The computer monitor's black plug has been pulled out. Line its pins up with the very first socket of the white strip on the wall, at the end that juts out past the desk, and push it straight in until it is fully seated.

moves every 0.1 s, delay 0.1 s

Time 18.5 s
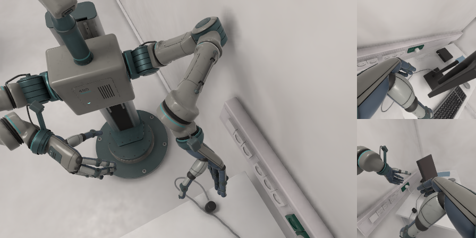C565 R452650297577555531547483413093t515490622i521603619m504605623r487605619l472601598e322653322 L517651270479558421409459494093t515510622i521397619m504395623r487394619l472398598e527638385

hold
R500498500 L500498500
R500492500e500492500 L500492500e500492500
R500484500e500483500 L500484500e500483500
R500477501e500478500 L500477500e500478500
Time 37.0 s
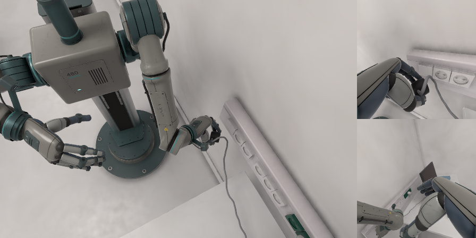C565 R452625297577555531547484413093t515490622i521603619m504605623r487605619l472601598e322628322 L535703327552585488463509408031t513481622i526434623m506437623r492472564l483469556e482598358

L497503505505489496500
L497504506506486495500
L496505507507485494500
L496505507507485494500
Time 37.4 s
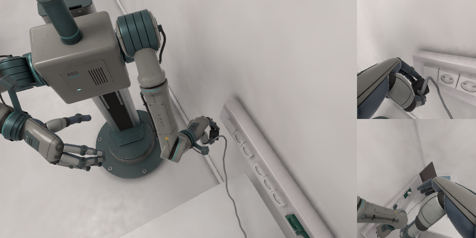C565 R452625297577555531547484413093t515490622i521603619m504605623r487605619l472601598e322628322 L534704330558581502480517404031t513481622i526434623m506437623r492472564l483469556e479602351

L497505506507485494500
L498505506507485495500
L497505507507484495500e505521484
L497506507507484494500e510521486
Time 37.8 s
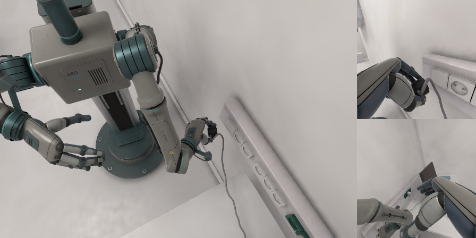C565 R452625297577555531547483413093t515490622i521603619m504605623r487605619l472601598e322628322 L533706334562574525504529404031t513481622i526434623m506437623r492472564l483469556e477611342

L498506507507485494500e508521486
L498505506506486495500
L499504505505489496500
L499503504503493497500
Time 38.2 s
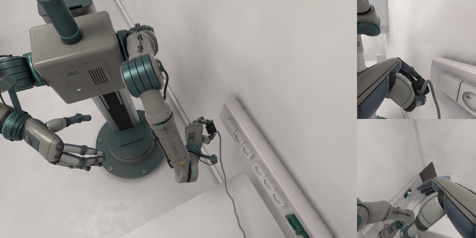C565 R452625297577555531547483413093t515490622i521603619m504605623r487605619l472602598e322628322 L532708338560565547529537412031t513481622i526434623m506437623r492472564l483469556e480621335

L499501502502496498500
L500500501
hold
hold
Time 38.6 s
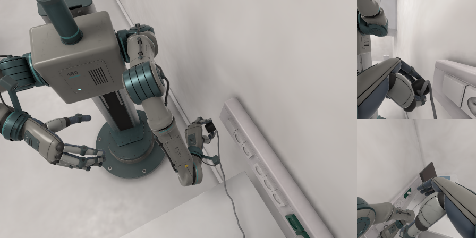C565 R452625297577555531547484413093t515490622i521603619m504605623r487605619l472602598e322628322 L531708339558561553536539415031t513481622i526434623m506437623r492472564l483469556e480624333

L501499501500500504500
L502499502500500508500
L504498503500501512500
L505498504500501515500
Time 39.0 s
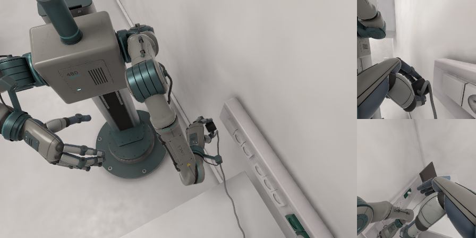C565 R452625297577555531547484413093t515490622i521603619m504605623r487605619l472601598e322628322 L532708340553566553533542415031t513481622i526434623m506437623r492472564l483469556e482623334

L505498504500501516500
L505498504500501516500
L505498504500501516500
L505498503500502515500
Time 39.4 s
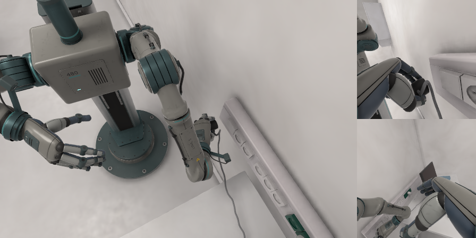C565 R452625297577555531547484413093t515490622i521603619m504605623r487605619l472601598e322628322 L534708341536577553520549415031t513481622i526434623m506437623r492472564l483469556e490619338

L504498503500501512500
L503499502501501508500t505465488i496520495
L501500501501501504500
L500500500500500501500
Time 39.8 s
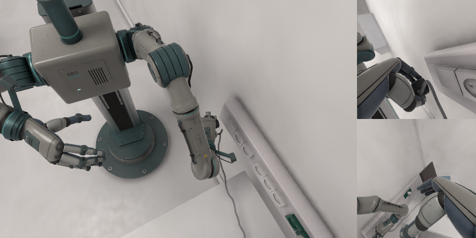C565 R452625297577555531547483413093t515490622i521603619m504605623r487605619l472601598e322628322 L535708342524581553510552415031t513481622i526434623m506437623r492472564l483469556e496618342

hold
hold
L504499501500496496500
L508499501499492493500
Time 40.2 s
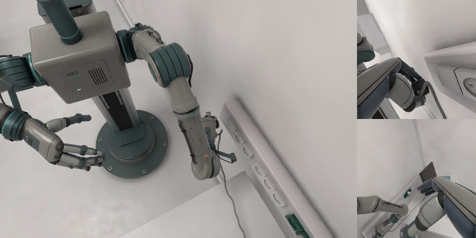C565 R452625297577555531547483413093t515490622i521603619m504605623r487605619l472601598e322628322 L535708342524581553511552415031t512482622i526435623m506437623r492472564l483469556e496618342

L511499501499491491500
L512499501499490490500
L511498501498490490500
L510499500498492492500
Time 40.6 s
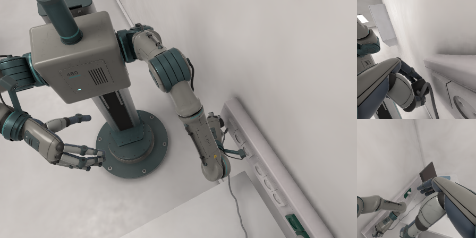C565 R452625297577555531547484413093t515490622i521603619m504605623r487605619l472602598e322628322 L540707342527578556531548418031t512482622i526435623m506437623r492472564l483469556e497621340

L507499500496495494500
L505499499493498495500
L503499498490500494500
L501500498488500494500e497483511
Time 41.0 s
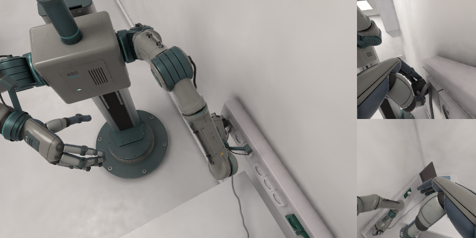C565 R452625297577555531547484413093t515490622i521603619m504605623r487605619l472601598e322628322 L543707342531580551540537416031t511482622i526435623m506437623r492472564l483469556e498620341

L501499498486500494500t508464487
L502499497485500493500
L501500497485500493500
L501500498486500493500
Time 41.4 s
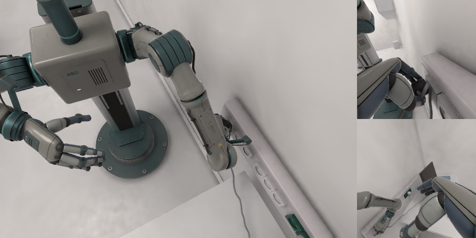C565 R452625297577555531547484413093t515490622i521603619m504605623r487605619l472602598e322628322 L544707340540586533543514411031t512482622i526435623m506437623r492472564l483469556e497612346

L501500498486500493500
L501500498486500493500
L500500499486500493500
L500501500486501493500
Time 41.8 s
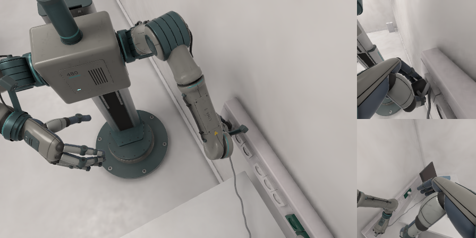C565 R452625297577555531547484413093t515490622i521603619m504605623r487605619l472601598e322628322 L545708338548586514543491410031t512482622i526435623m506437623r492472564l483469556e496605353

L501501500486501492500
L501500500486500492500
L500500500486501492500e486488511
L500501500486502491500
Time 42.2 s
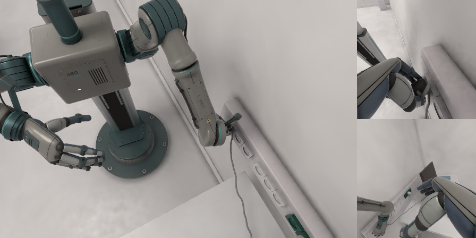C565 R452625297577555531547484413093t515490622i521603619m504605623r487605619l472601598e322628322 L545708337558581495540466415031t512482622i526435623m506437623r492472564l483469556e493599360

L499502500487502491500
L499502501487502491500
L499501501489502491500t509464487
L500501501491502492500
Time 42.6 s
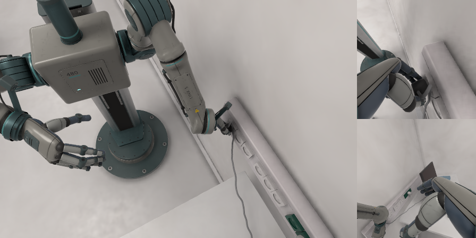C565 R452625297577555531547484413093t515490622i521603619m504605623r487605619l472601598e322628322 L545709336568570478531445422030t512482622i526435623m506438623r492472564l483469556e485595363

L500501500494501494500
L500500500496500496500
hold
hold
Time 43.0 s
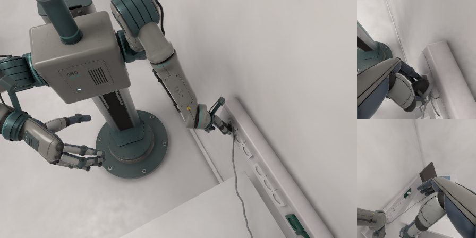C565 R452625297577555531547484413093t515490622i521603619m504605623r487605619l472601598e322628322 L545709336573562471526437427031t513482622i525435623m506438623r492472564l483469556e478595362

L502499501
L504499502
L507500503
L509500504
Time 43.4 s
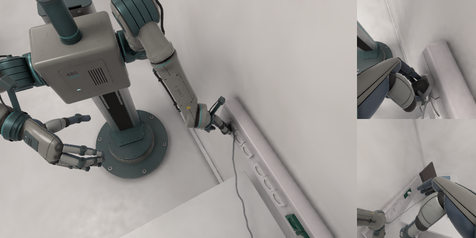C565 R452625297578555531547483413093t515490622i521603619m504605623r487605619l472601598e322628322 L545709336572563471526437427031t513482622i525435623m506438623r492472564l483469556e478594362

L511500505
L513500506t506464488
L515500507
R504500502 L517500507
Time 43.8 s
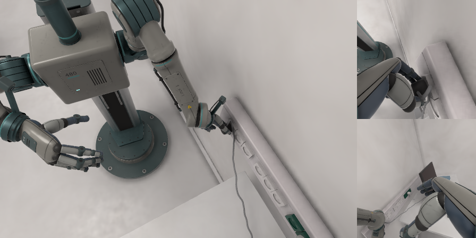C565 R451625297578555531547483413093t515490622i521603619m504605623r487605619l472601598e322628322 L546709337572563471527437427030t510483622i523436623m506438623r492472564l483469556e480594362

hold
Lt509462487i499519494m499518492
hold
L516501506
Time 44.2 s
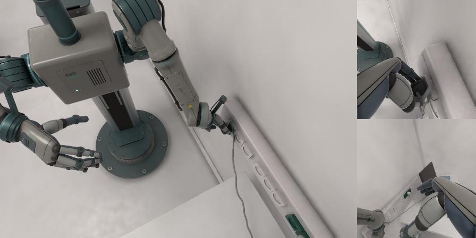C565 R451625297578555531547483413093t515490622i521603619m504605623r487605619l472601598e322628322 L546708337572563472527437428030t508483622i522436623m504438623r492472564l483469556e481594363

L515501506
L511501504
L506501501
L503501500
L501501500
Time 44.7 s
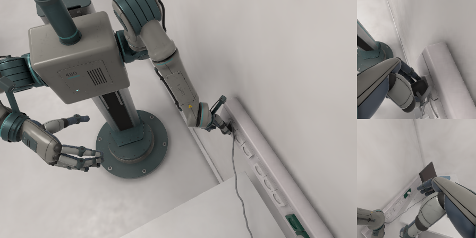C565 R452625297578555531547484413093t515490622i521603619m504605623r487605619l472601598e322628322 L546709337572563472527437428030t509483622i523436623m503438623r492472564l483469556e480594363

L501500500
R501500500
hold
hold
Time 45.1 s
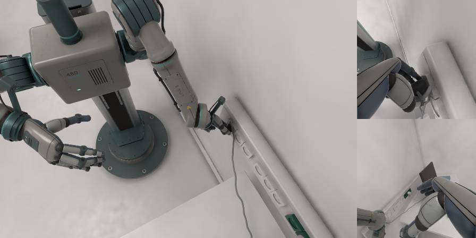C565 R452625297577555531547483413093t515490622i521603619m504605623r487605619l472601598e322628322 L545709337572563471526436427030t510482622i525436623m503439623r492472564l483469556e479594362

Li499505499m501506500
Li501488501m501507499
L502500501i500488501m501510498
Lt507469489i500489500m501516494
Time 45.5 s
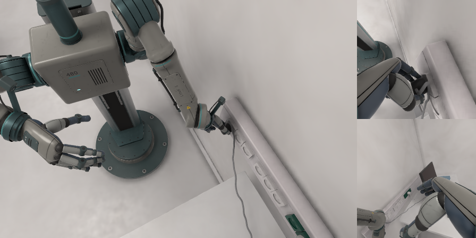C565 R452625297578555531547484413093t515490622i521603619m504605623r487605619l472601598e322628322 L545708336573562471526436428031t512476622i525428624m504433626r492472564l483469556e478594362

Lt505472490i501490500m501520493
Li503491499
Lt504472490i503492499
Lt504472490i502497500m500518493
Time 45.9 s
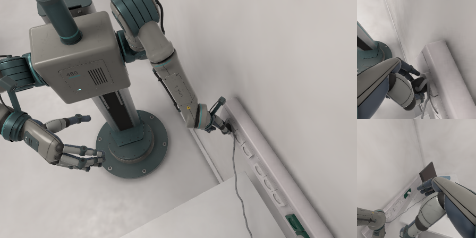C565 R452625297578555531547484413093t515490622i521603619m504605623r487605619l472601598e322628322 L546708336573562471525436427036t512476621i526416624m504433627r492472564l483469556e478594362

hold
hold
Li496491498
hold
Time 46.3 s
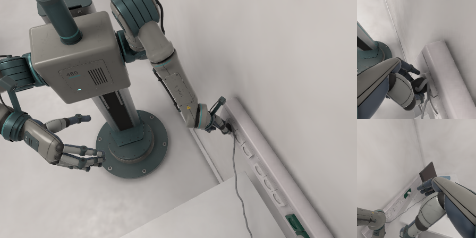C565 R452625297577555531547484413093t515490622i521603619m504605623r487605619l472601598e322628322 L546708336573562471525436427037t512476621i528414623m503433626r492472564l483469556e478594362

Li495491498
Li497492498
Li498492498
Li499492498
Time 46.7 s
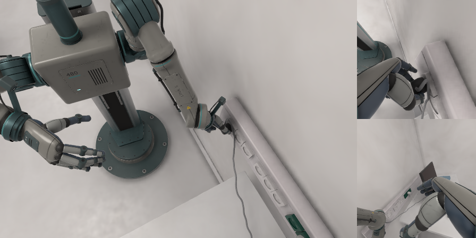C565 R452625297577555531547484413093t515490622i521603619m504605623r487605619l472601598e322628322 L546708336573562471525436427044t512476621i522401621m503433626r492472564l483469556e478594362

Li500492497
hold
hold
L501502504502500501500
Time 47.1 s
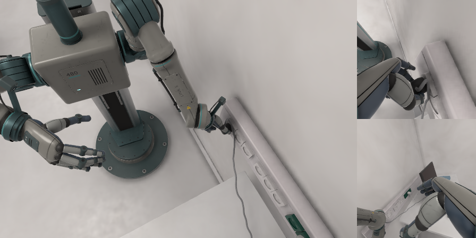C565 R452625297577555531547484413093t515490622i521603619m504605623r487605619l472601598e322628322 L546708336573562471525436427048t512476621i522393617m503433626r492472564l483469556e478594362

L502501504504500502500
L503501505504500503500
L505501506503499502500
R501499502 L507501507502499501500
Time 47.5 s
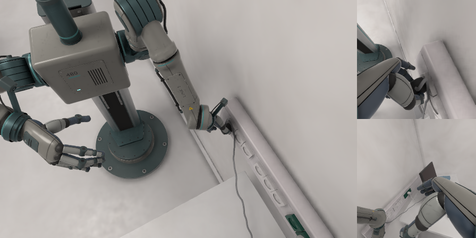C565 R452625297578555531547484413093t515490622i521603619m504605623r487605619l472601598e322628322 L546708336571565473526439425048t511476621i522392617m502433626r492472564l483469556e480594362

L508502507
L509502508
L509502508
R503500502 L509503508i500499499
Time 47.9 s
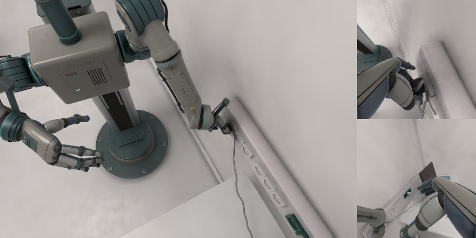C565 R451625297578555531547484413093t515490622i521603619m504605623r487605619l472602598e322628322 L547708336571565473526440425048t509475621i522392617m501432626r492472564l483469556e482594363

hold
hold
hold
L501503505
L495503502
